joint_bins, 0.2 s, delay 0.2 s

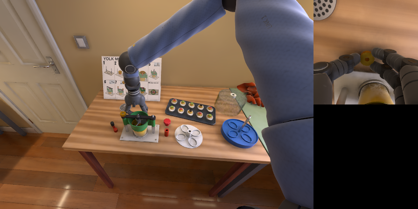R joints 116 13 -127 109 -53 14 -77, 694 11 32, 0 0 -100, -18 -98 0, 19, tips 0 -21 176, 15 20 178, -15 19 178. Torso joints 657. Base. Camera 140 -17 619, 73 -12 -67, -17 -99 0

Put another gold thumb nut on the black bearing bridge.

137 135 131 133 123 135 128 7 128 128 128 128 128 128 128 128 128 128 128 128 128
